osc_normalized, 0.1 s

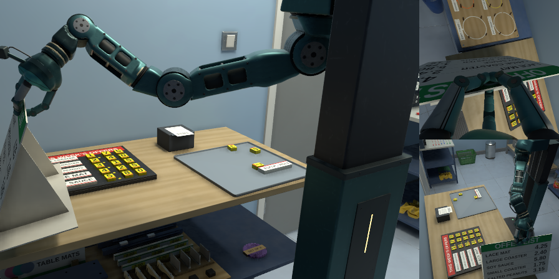R 401 624 1096, 36 43 -83, 74 -67 -2, 0, tips 0 -5 151, 5 3 152, -9 5 150. Base. Camera -674 781 1377, 79 -52 -32, -54 -84 5

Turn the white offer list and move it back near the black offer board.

[-0.019, -0.053, 0.003, 0.001, 0.000, -0.094, 0.13, 0.000, 0.000, 0.000, 0.000, 0.000, 0.000, 0.000, 0.000, 0.000, 0.000, 0.000, 0.000]
